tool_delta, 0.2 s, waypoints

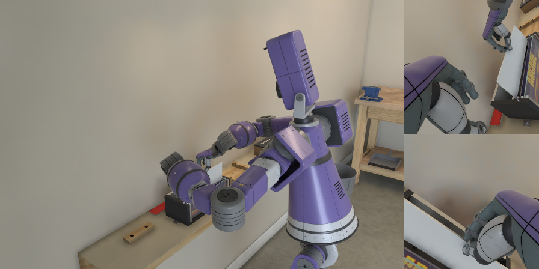R -17 755 1481, -9 99 6, -79 -11 61, 0, tips 15 41 123, 23 52 124, 6 51 125, -10 42 56. L -129 668 1236, -20 93 32, -6 31 -95, 36, tips 16 -22 124, 23 -72 125, 6 -73 126, -10 -40 66. Base. Camera 941, -1 36 93, 100 3 0

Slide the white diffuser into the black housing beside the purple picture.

R501499508500499500500t509549462i495475485m496472480r500500501 L500500500500500500501t500500500i500500500r500500499 B500500500
